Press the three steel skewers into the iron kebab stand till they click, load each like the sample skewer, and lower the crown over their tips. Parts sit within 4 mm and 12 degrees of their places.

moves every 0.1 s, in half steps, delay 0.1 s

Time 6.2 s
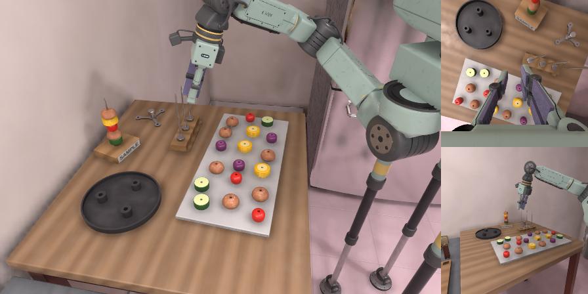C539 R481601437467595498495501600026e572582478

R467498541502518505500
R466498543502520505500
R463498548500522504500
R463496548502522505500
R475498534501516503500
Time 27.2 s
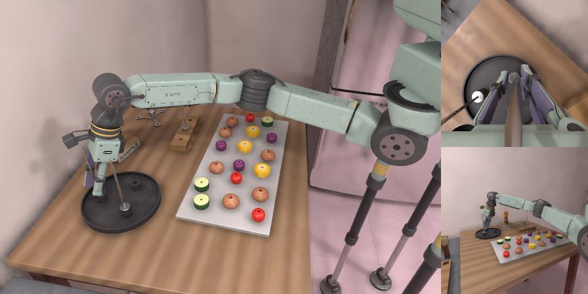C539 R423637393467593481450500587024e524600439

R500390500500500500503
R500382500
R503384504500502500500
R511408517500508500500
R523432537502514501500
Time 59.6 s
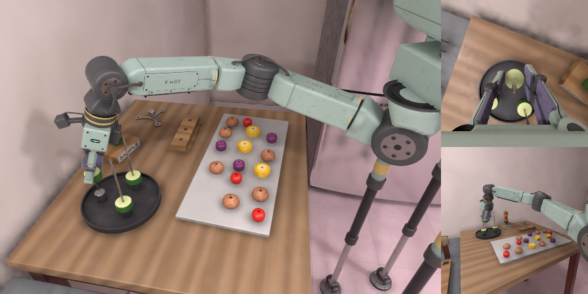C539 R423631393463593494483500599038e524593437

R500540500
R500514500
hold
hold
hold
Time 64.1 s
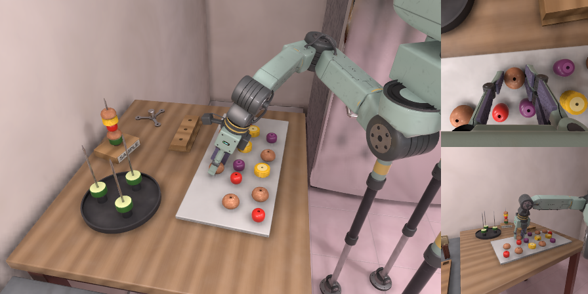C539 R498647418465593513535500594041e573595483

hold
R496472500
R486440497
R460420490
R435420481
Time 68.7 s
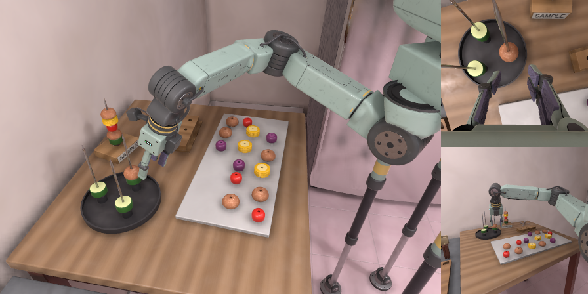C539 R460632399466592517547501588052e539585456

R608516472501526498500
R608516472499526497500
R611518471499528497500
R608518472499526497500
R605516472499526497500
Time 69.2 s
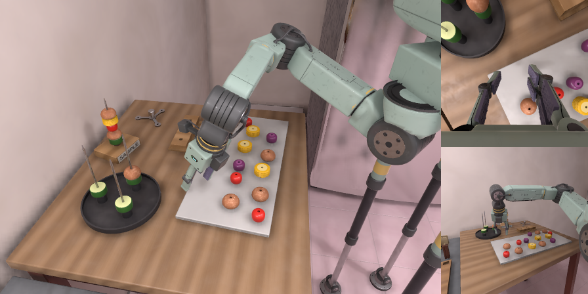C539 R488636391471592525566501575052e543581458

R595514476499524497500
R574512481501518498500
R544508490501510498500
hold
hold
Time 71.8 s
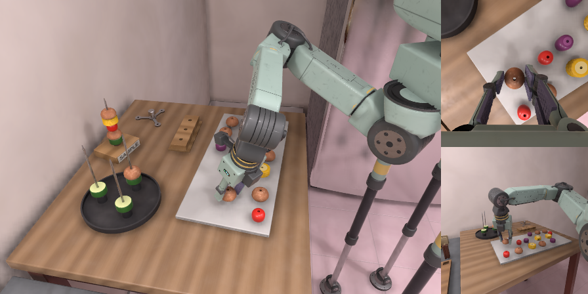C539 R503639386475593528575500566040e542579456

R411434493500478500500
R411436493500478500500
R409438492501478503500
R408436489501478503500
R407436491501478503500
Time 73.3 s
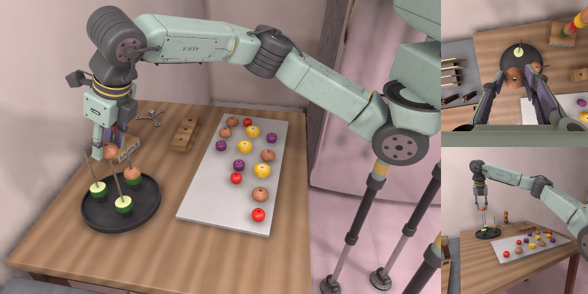C539 R442601381466593513535500594040e528573429

hold
hold
R501506498499500502500
R502512496
R501518498
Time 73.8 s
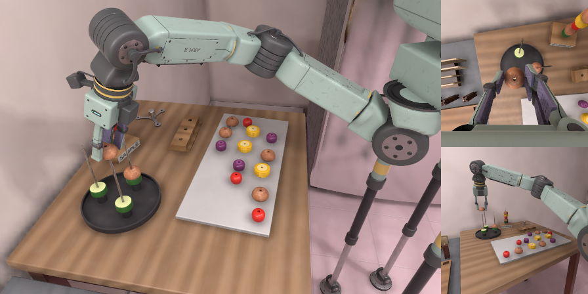C539 R442602381465593512535501594040e528573430

R500522500
R500532500e493524510
R498546499e493528512
R498570499
R500588500
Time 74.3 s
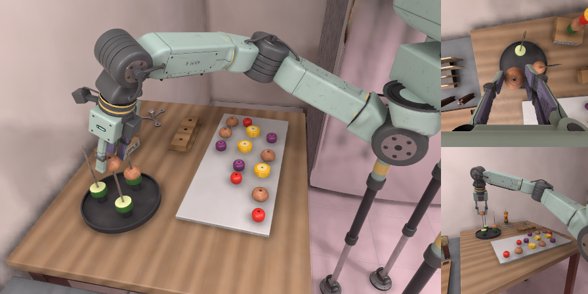C539 R442613381465593512535501594041e527579433

R500600500
R500600500
R500584500
R501562498500500500512
R500534500
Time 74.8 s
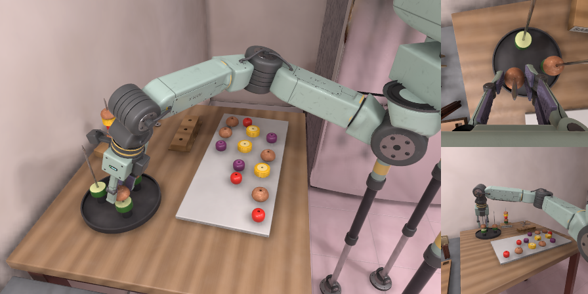C539 R442634381465593513535501594041e526588437

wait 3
R500500500
hold
hold
R506478501500502500500
R519460503500504500500
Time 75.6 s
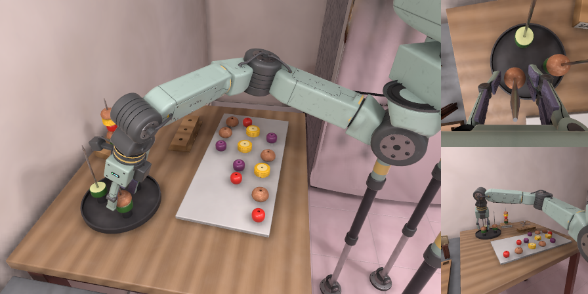C539 R443636381465593513535500594053e526589438

R546460507500514500500
R574478510501522498500
R593498513501528498500
R602508516500532500500
R607512516500534500500
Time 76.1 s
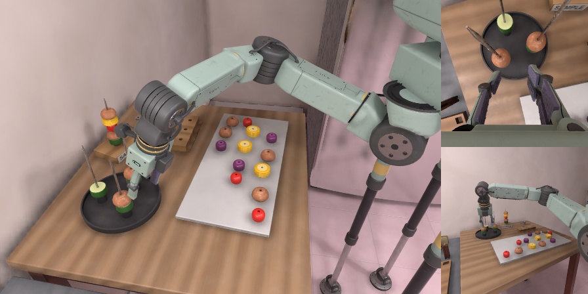C539 R461631383467592520553501585053e532583446

R606514514499532497500e523496533
R610514515499532497500
R608514515499532497500
R605514515501534498500
R608514515502534496500
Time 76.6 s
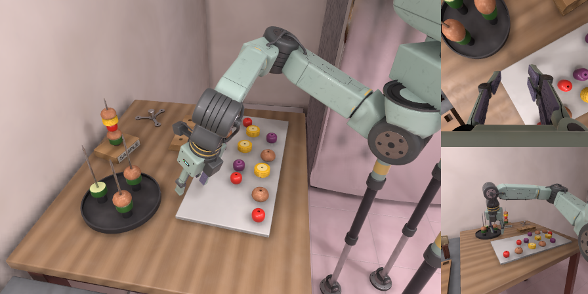C539 R486634386473593526572501570053e538581453

R610514515500534496500
R608514515499532497500
R606514514499532497500
R606514514501532498500e519490515
R593512513501530498500e516494513
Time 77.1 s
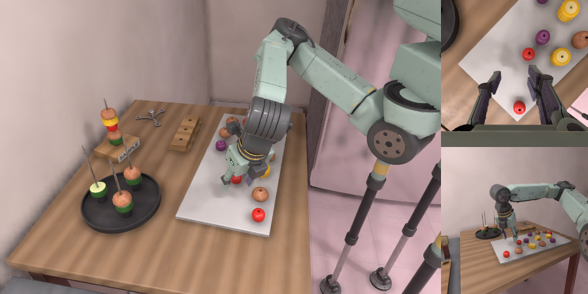C539 R513637390482593533589501546053e544578458

R571510511499524497500
R540506506499514497500
hold
hold
hold
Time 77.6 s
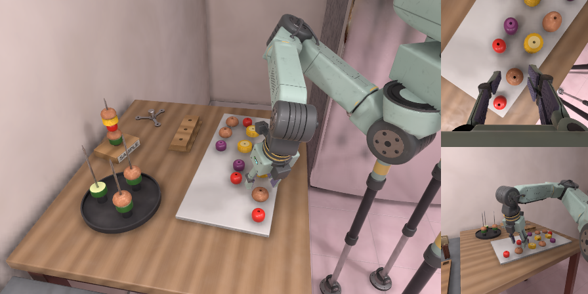C539 R525639392487593535594500534053e547576460

R500518500
R503534499
R503544499
R500540500
R500524500
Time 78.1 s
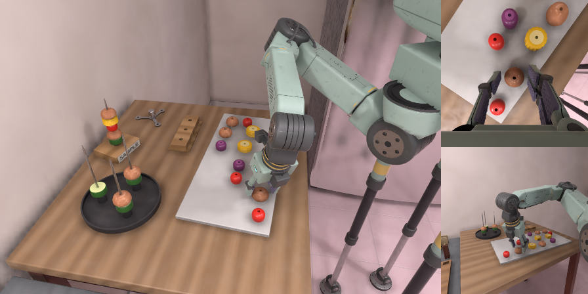C539 R526645392488593535594500534053e546578459

hold
hold
R500500500500500500487
hold
hold
hold
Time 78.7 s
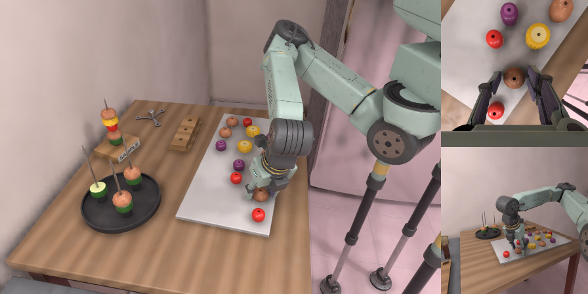C539 R526647392488593535594500534046e545579459

hold
hold
hold
hold
R496472500500498500500
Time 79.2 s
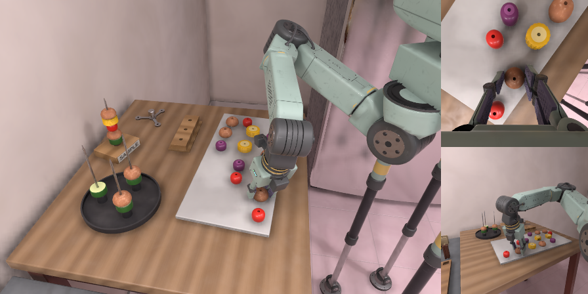C539 R526647392487593535594500534040e545579459

R484446500500494500500
R454432501500482500500
R424440502500470500500e501504503
R403446503500462500500
R399450503500460500500
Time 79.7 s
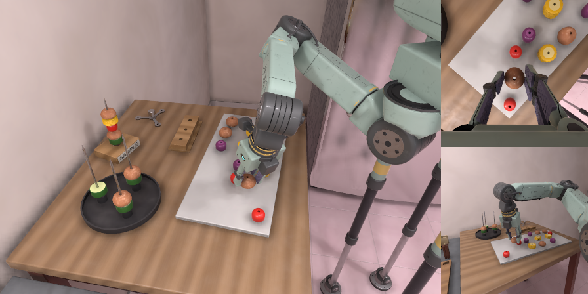C539 R512633392482593532586500551040e546578460

R395450501502460501500
R394452500501460503500
R398454500499460502500
R398452500499458502500
R395450501501458503500
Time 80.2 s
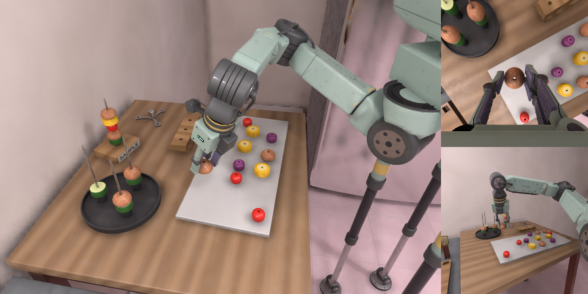C539 R485620393472593523563500578040e543579457

R398454500501460503500
R397454502501460503500
R395452501499458502500
R396452499499458502500
R396454499501460503500
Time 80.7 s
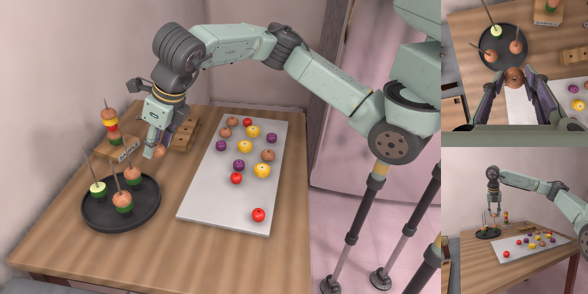C539 R459608393466593511531500595040e537578450

R398462500501460503500
R398468500501460503500
R395478501498458504500
R398490500498460504500
R410500499501464503500
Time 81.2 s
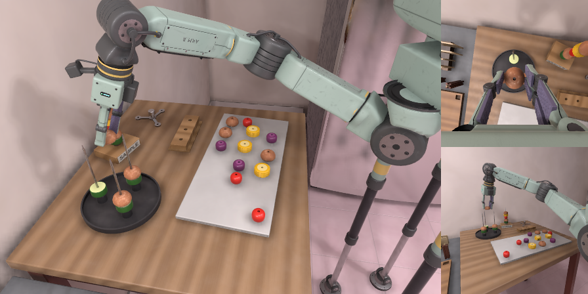C539 R433601393464593498496501600040e528579435

R428502498501472503500
R458502498501484503500
hold
hold
hold
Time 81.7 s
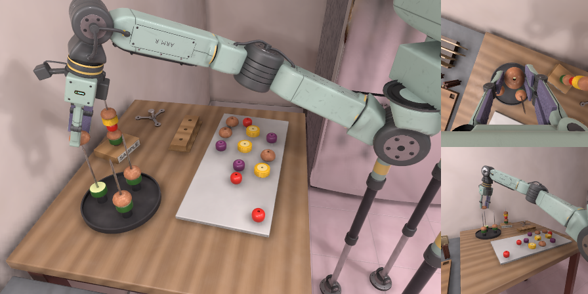C539 R424601393464593493483500598040e524580425

R498506499501500503500
R499512497
R499518497
R500520500
R500532500
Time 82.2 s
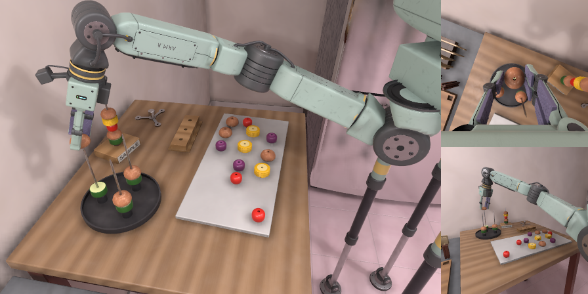C539 R423604393463593494483500598040e524582428

R500546500
R500572500
R500590500
R499602502e499562536
R498598499e498558526
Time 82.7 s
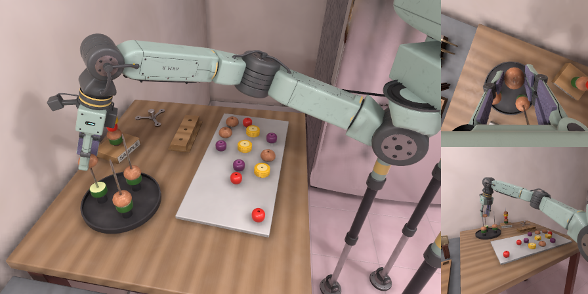C539 R423620393463593494483500599040e524589434

R500586500
R500564500500500500512
R500532500
R500512500
hold
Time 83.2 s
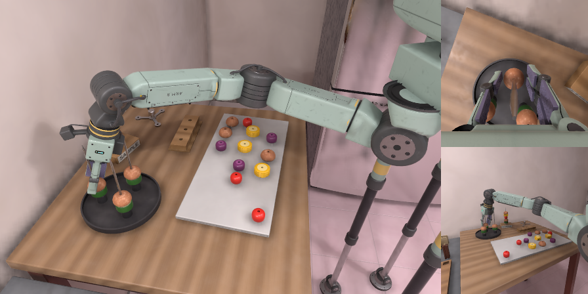C539 R423637393463593494483500599052e524599438

hold
hold
R503470499
R508440502500498500489
R523412503500496500500
R536402505500492500500
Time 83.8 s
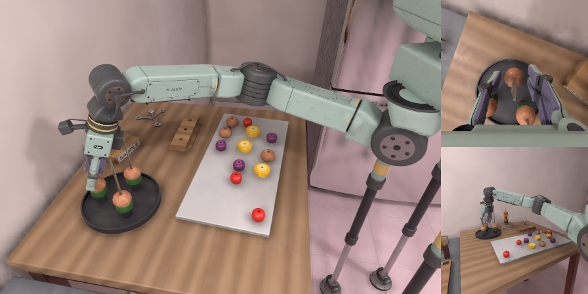C539 R424629393463593493482500598051e525594438

R546394507500490500500
R554398509500488500500
R567412511500484500500
R579436513499482497500
R594472516499478497500
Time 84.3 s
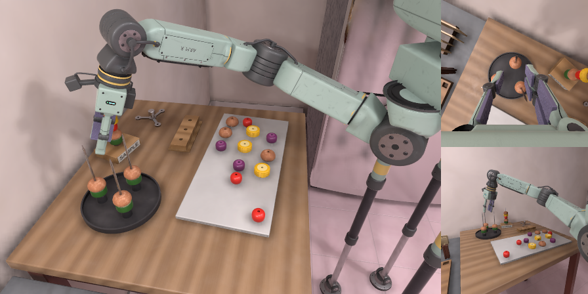C539 R437606395463592490473500596041e531584444

R605508515501476498500
R607538516501474498500e556546587
R605552515499476497500
R601562515499476497500
R599564514499476497500
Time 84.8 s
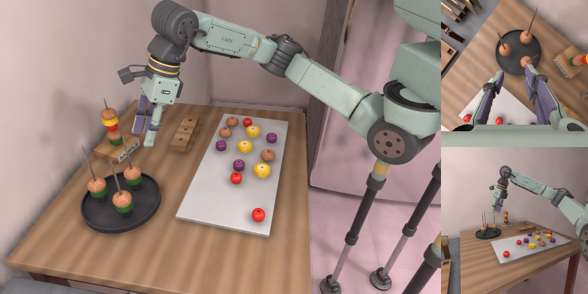C539 R465609399466592483453499588041e547593467

R596564515499476497500
R596564515499478497500
R597564513499478497500
R597564513499478497500
R597566513499476497500
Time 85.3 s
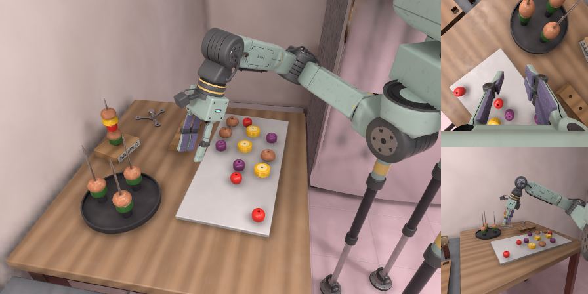C539 R487623402470592477438499578041e560604478

R594562514499478497500
R585556511499480497500
R568544509499484497500
R538526505501490498500
hold
